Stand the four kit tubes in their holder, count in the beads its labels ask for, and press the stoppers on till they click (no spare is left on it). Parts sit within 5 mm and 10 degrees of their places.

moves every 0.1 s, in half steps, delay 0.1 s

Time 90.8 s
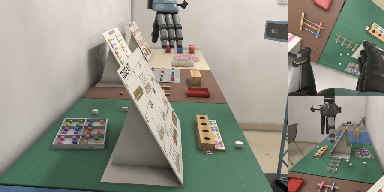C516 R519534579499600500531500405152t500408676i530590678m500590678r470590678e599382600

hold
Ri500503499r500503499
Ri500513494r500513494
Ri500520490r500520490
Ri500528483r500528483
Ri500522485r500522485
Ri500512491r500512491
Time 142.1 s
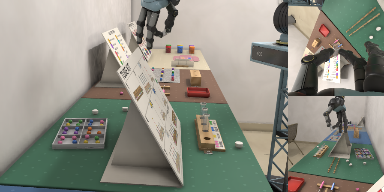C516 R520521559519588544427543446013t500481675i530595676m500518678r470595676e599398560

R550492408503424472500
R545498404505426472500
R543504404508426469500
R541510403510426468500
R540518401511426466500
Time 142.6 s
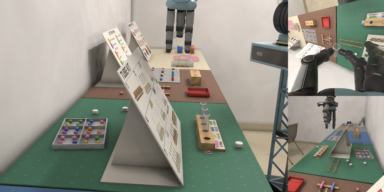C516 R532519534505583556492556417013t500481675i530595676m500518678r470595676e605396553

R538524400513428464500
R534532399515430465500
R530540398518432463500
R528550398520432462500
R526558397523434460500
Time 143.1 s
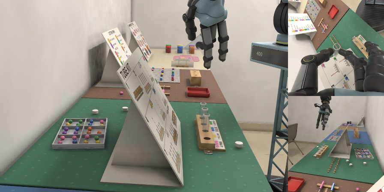C516 R541525510492576564554557439013t500481675i530595676m500518678r470595676e598403539

R523570403525436459500e443574415
R519580408527438459500
R515590419526444461500
R513596427526448463500
R507606440525452465500
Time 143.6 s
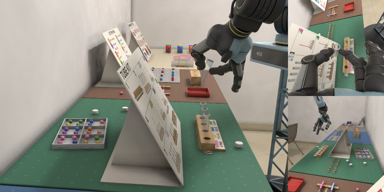C516 R547545482478565572595532500013t500481675i530595676m500518678r470595676e585423516

R502616451525454467500
R503612466522464472500
R503594482513476483500
R500568494506488491500
R498542500e486532488
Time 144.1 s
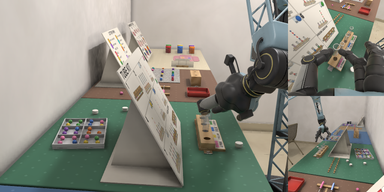C516 R548571471469557576593503536013t500481675i530595676m500518678r470595676e577449497

R500522500
hold
hold
R500500500498498500500
hold
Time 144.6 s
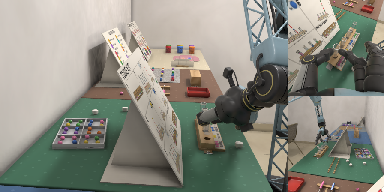C516 R548579470467557576592500540013t500481675i530595676m500518678r470595676e575453495

hold
hold
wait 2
R502504500
R502508499
R500510498
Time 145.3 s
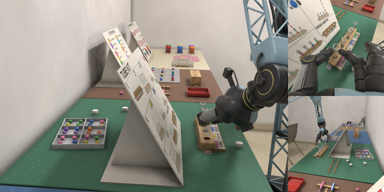C516 R548579470467557575591500540013t500481675i530595676m500518678r470595676e575453495

R500510500
R500510502
R500512500
R500512500
R500512500
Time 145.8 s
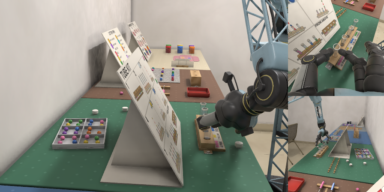C516 R548582470467557575592500540013t500481675i530595676m500518678r470595676e574455494

R500510502
R500510500
R500512500
R500510500
hold
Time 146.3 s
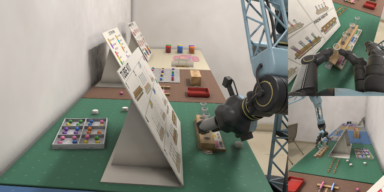C516 R548586470467557575592500540013t500481675i530595676m500518678r470595676e574458493

hold
R502498500t500505499m500491497
Rt500502500m500497499
R500498502t500499500m500501500
hold
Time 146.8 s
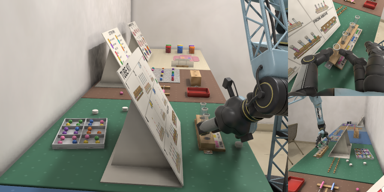C516 R548586470467557575591500540014t500480675i530595676m500518678r470595676e574458493

Rm500501500
R500494498t500499500
R505476489t500497500m500503500
R510448478499504504500t500499500i500530481m500499499r500530481
R512410468487518519500
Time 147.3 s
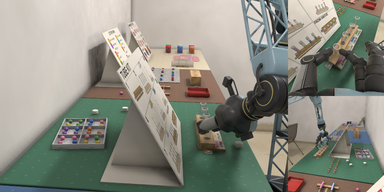C516 R548585470467557575592500540017t500479676i530595676m500520678r470595676e575456493

R507380467472534536500t500504499i500521486m500493498r500521485
R493366480462546550500t500501500i500508493m500500501r500508493e540402545
R478370496459554556500t500501500i500502498m500499500
R462382511459558556500t500504499i500499501m500496499r500499501
R451392521459560554500t500500501i500504496m500501500r500501499
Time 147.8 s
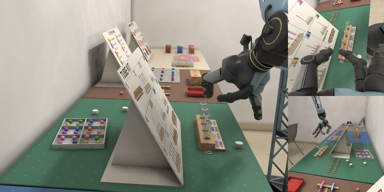C516 R549558463469564570594533512015t500479675i530623659m500518678r470623658e585435502

R442406526460562552500i500504496
R434418531460564550500t500498501m500503501
R429428534463566548500i500504496
R427436537463568546500i500503497
R425446536464570544500
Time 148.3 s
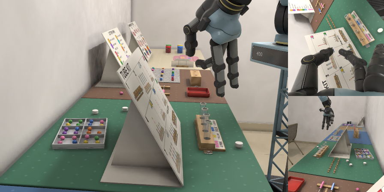C516 R533531470474575560549564441015t500479676i530621660m500518678r470625657e592417517

R424454538464570544500
R422460540464572542500
R422466540465572541500i500503497
R417474541466574537500
R417480541466576535500
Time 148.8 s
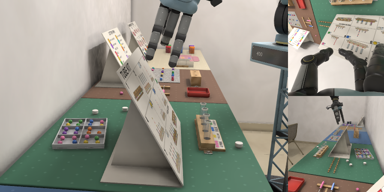C516 R512519479479584549475544414016t500479676i530620661m500519678r470625657e593411527

R417488541469578533500i500503497
R419494541469578531500
R419504543470580529500i500503497e468512519
R418512545470580527500i500503497e464514518
R422524548473582526500i500503497e462520513
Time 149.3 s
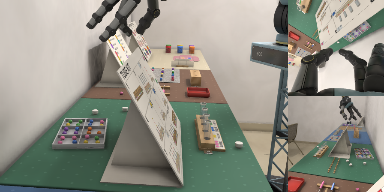C516 R493516489484591538418509443016t500479676i530618662m500519678r470625657e587413531

R428534546473584524500i500503497
R435550545474584520500
R441560547475584518500i500505496
R451576545475584516500i500506495
R462586542476586514500
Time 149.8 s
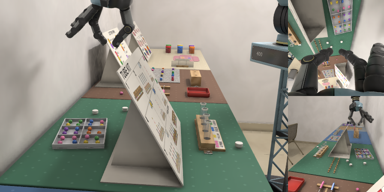C516 R473525501490596526403484519016t500479676i530615665m500519678r470625657e576420533

R472594536478588513500i500505496
R480602530479588509500i500505496
R487612526480588507500i500505496
R492618525481588503500i500503497
R497626518483586502500
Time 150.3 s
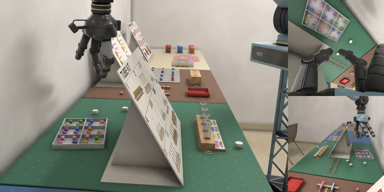C516 R465553511496599511457488590016t500479676i530623659m500519678r470625656e566430533

R499630512484580500500
R500608508488562499500
R501576504492540500500
R501536502496518501500
hold
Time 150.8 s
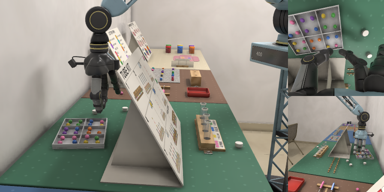C516 R464582514500600500519500598016t500479676i530624657m500519678r470625656e556444530

R500500500500500500500
hold
hold
hold
hold
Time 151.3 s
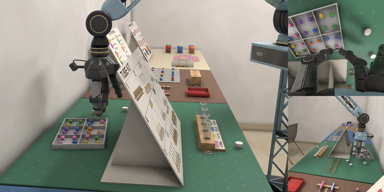C516 R464584514500600499521501598016t500479676i530625657m500519678r470625656e555444530

hold
R500484500
R499468496
R490452473500502500500
R480448447500506500500
R463456420500510500500
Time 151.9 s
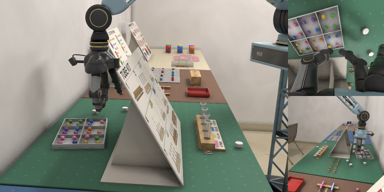C516 R463578512500600499522501598016t500479676i530625657m500519678r470625656e557442530

R451476403500512500500
R446506395502514500500
R448530398500516500500
R456548412500514500500
R468556432500510502500
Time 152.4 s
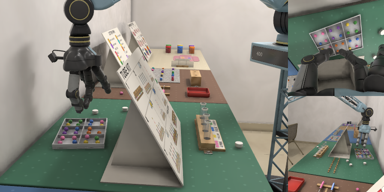C516 R452574488500600500533500594016t500479676i530625657m500519678r470625656e553458519

R482552456
R491538479498502501500
R495522495
hold
R502500500
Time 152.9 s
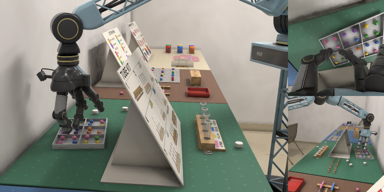C516 R447585477500600500538500593016t500479676i530625657m500519678r470625656e548475515

hold
hold
hold
hold
R500512502
R500524502
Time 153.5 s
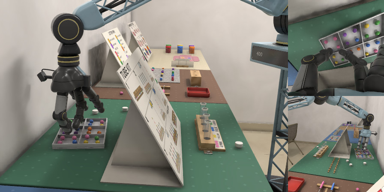C516 R447585477500600499537501593016t500479676i530625657m500519678r470625656e549474515

R500528502
R500520502
R500510498
R498504493
R498500491
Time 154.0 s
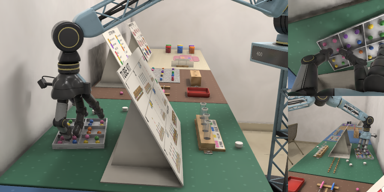C516 R447590477500600499537501593016t500479676i530625657m500519678r470625656e548477514

R498500493
R498500493
R496500493
R496500493
R498500493
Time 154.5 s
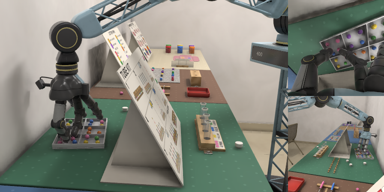C516 R446590475500600499537501593016t500479676i530625657m500519678r470625656e547480514

R498500493
R497498495
R500496500
R503494505
R504492507
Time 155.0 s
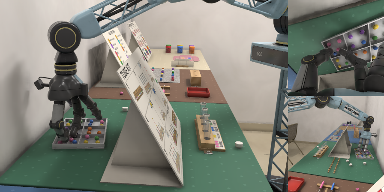C516 R446590474500600499537501593016t500479676i530625657m500519678r470625656e547481514

R504492509
R502494507
hold
hold
hold
hold
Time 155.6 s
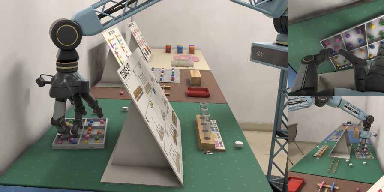C516 R446589475500600499537501593016t500479676i530625657m500519678r470625656e548478514

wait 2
R501510502
R501518502
R501520502
R500516500t500502500m500499500
R500512500t500506500m500496500
R500510500
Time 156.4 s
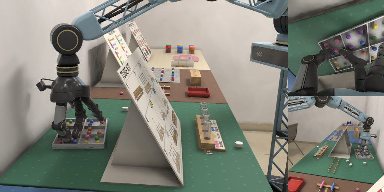C516 R446592476500600499537501593016t500479676i530625657m500519678r470625656e547480514

Rt500505500m500496500
Rt500506499m500495500
Rt500503499m500501500
Ri500498502m500497499r500497502
Ri500495504r500495504
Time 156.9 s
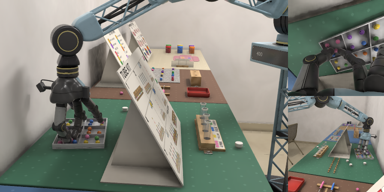C516 R446593475499600499537501593008t500483676i530625657m500515678r470625656e547480514

Rt500503499i500494505m500496499r500496504
Ri500494505
Ri500496503r500496504
hold
hold
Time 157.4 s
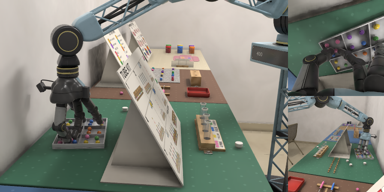C516 R446593475499600499537501593008t500483676i530618663m500515678r470620661e547480514

Ri500499501r500500499
hold
Rr500499500
R501504504
R501502504
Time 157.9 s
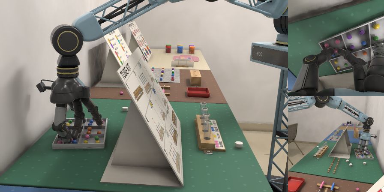C516 R446593475499600499537501593008t500483676i530616664m500515678r470617662e547480514

R501498502
R501488502
R500472500
R502446499
R506418493500498500500
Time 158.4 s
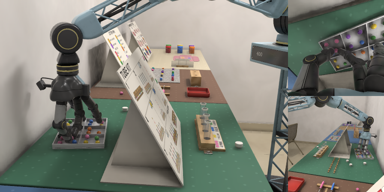C516 R446590476500600499537501593008t500484676i530616664m500515678r470616663e548478514

R513394489500494500500
R521382489500488500500
R530376489500484500500t500502499r500499501
R537376491502480499500
R534400494502482499500t500502501i500509492m500498501r500508493
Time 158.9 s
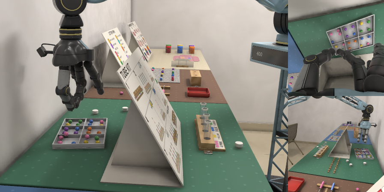C516 R451563473499600499530502595003t500486675i530616664m500512677r470616663e555460515

R517452496t500503501m500497501r500509493
R504490499t500503501m500496501
Rt500501500i500503498m500498500
Rt500503499i500498502m500496498r500497503
Ri500495504m500495498r500495504
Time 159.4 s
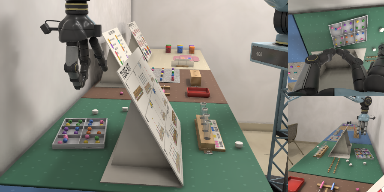C516 R455550472499600500523500597000t500488676i530625657m500510679r470625657e559452515

Ri500494505
Ri500495504m500496499r500497502
Ri500496503r500496503
Ri500497503r500496503
hold
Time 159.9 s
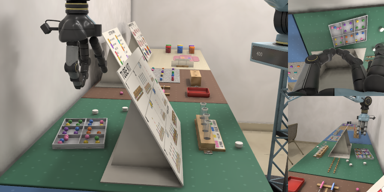C516 R455550472500600500523500597000t500489676i530618663m500509678r470619661e559452515

R500498500
R501486502t500500499i500500499m500499499r500501499
R502472509t500495500i500505496m500505500r500505496
R505468536t500491500i500508493m500509500r500508494
R509478568i500507494m500509500r500507494
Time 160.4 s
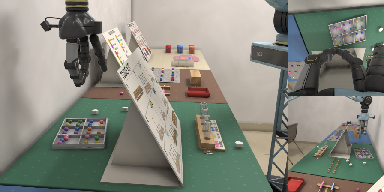C516 R455548473500600500523500597000t500488676i530616664m500509678r470617663e560450516

R514510590i500503497
R520546598i500504496
R522576592500498500500
R520586584r500503497
R521594578500498498500i500503497r500503497
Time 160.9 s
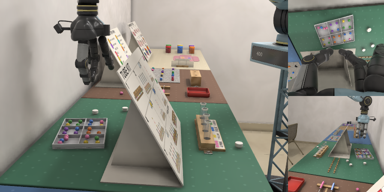C516 R459554495499600499522501598015t500480676i530621660m500518678r470620661e562439524

R521598571r500503497
R516596558r500506495
R514588543
R508568527i500503497r500508493
R505546514r500503497
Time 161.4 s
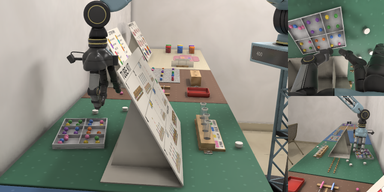C516 R464579511500600499521501598015t500480676i530620661m500518678r470622660e557443528

R501522502
Ri500503497
R500500500
Ri500503497
Ri500503497
Ri500503497
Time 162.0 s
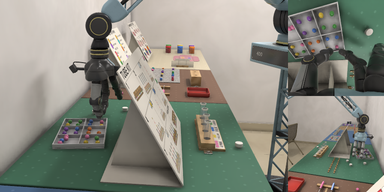C516 R464585513500600500521500598015t500480676i530617663m500518678r470625657e555446528

hold
Ri500505496
hold
Ri500505496
Ri500505496
R500508500i500504496
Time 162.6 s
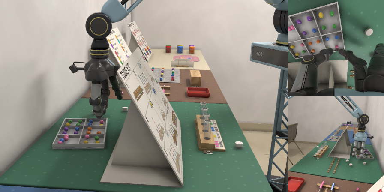C516 R464585513500600500521500598015t500480676i530621661m500518678r470625657e555446528

R500518500
R500526500i500504496
R500528500i500503497
R500524500
R498516500t500502500i500504496m500498500
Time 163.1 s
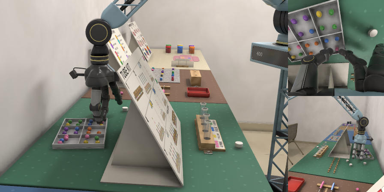C516 R464591513500600500521500598015t500480676i530620661m500518678r470625657e554449528

R500510500t500505500m500495500
R502510500m500495500
Rt500505500m500494500
R500502500t500501500m500498499
Rt500501499i500503498m500496498r500497503
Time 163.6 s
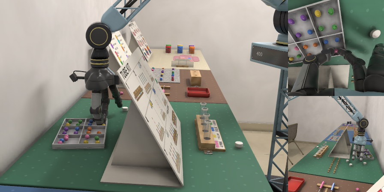C516 R464593513500600500521500598008t500484676i530620661m500515679r470625657e553450528

Ri500501499r500494505
hold
Ri500499501m500497499
Ri500497503r500497502
hold
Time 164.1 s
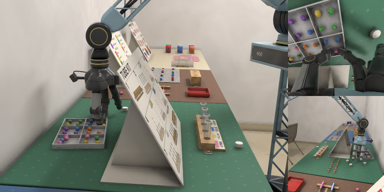C516 R464593513500600500521500598008t500484675i530621661m500515678r470618662e553450528

Ri500499500r500498502
hold
Ri500499500
Ri500497502
hold
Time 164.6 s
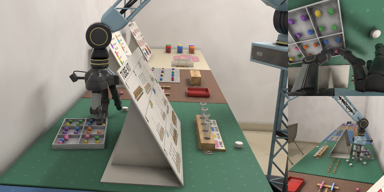C516 R464593513500600500521500598008t500483675i530618662m500515678r470616664e553450528

hold
R500498502
R500496502
R500492500
R500482500
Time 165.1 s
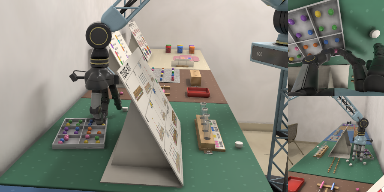C516 R464592513500600500521500598008t500483676i530615664m500515678r470616664e553450528

R500470500
R500446500500498500500
R502422499500494500500
R507398498500490500500
R511384497500488500500
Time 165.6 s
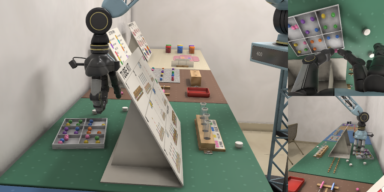C516 R464581513500600499520501598008t500483676i530615664m500515678r470616664e557443529

R516376494500488500500
R521376491500486498500
R527378490500484498500
R536382489500484498500
R549386486500484498500
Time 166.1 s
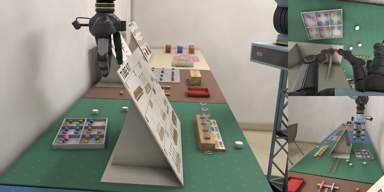C516 R470546511499600499506501600008t500483676i530615664m500515678r470616664e570426533

R560390484500482498500
R572402483500482498500
R589416482500482498500
R603442477500480498500
R613468471502480499500
